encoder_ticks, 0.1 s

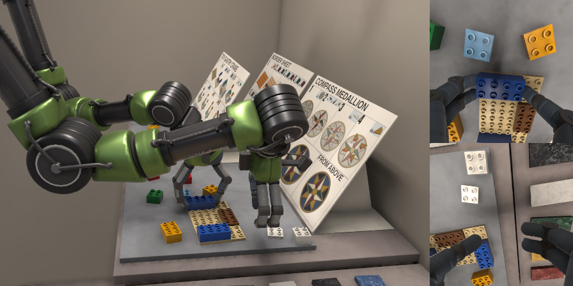R joints 9 22 86 42 -109 98, 593 -230 87, 0 0 -100, -4 -100 0, 48, tips 0 -33 129, 12 32 130, -12 32 131. L joints -37 11 95 -25 -74 -138, 506 -54 40, 0 -4 -100, 100 7 0, 57, tips 0 35 144, 12 -39 146, -12 -39 146. Torso joints 646. Base. Camera 375 -915 495, 17 92 -34, 99 -17 3
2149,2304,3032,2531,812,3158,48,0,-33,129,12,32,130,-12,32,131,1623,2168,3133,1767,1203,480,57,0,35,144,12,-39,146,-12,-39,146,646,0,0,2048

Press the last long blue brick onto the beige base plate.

2129,2371,2913,2519,868,3144,48,0,-32,130,12,31,130,-12,32,130,1624,2169,3134,1769,1201,478,57,0,37,144,12,-40,146,-12,-40,146,646,0,0,2048
